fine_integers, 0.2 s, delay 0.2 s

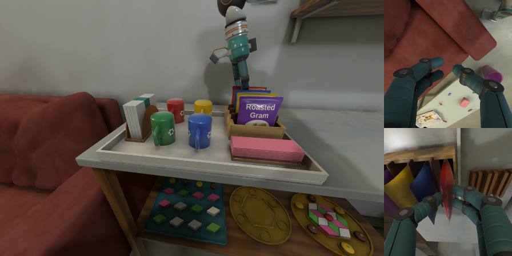R 527 -312 107, -22 -21 -95, 86 -50 -9, 9, tips 0 -14 145, 12 13 147, -12 12 147. L 419 401 206, 1 0 -100, -97 -24 -1, 13, tips 0 16 146, 12 -14 147, -12 -14 147. Base. Head -18 28. Camera 187 -28 194, 84 -27 -47, -31 -95 0
52669,-31199,10685,26176,15334,-4561,949,0,-1416,14538,1152,1302,14653,-1152,1183,14673,41921,40055,20615,-24663,19309,-100,1267,0,1557,14565,1152,-1434,14699,-1151,-1406,14659,0,0,0,-3158,4892

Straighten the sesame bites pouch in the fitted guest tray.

52553,-31063,10781,26059,14826,-4089,0,0,-461,14180,1152,527,14349,-1151,456,14386,41940,40055,20603,-24662,19307,-100,1287,0,1567,14563,1151,-1445,14695,-1151,-1417,14655,-1,5,1,-3160,4891
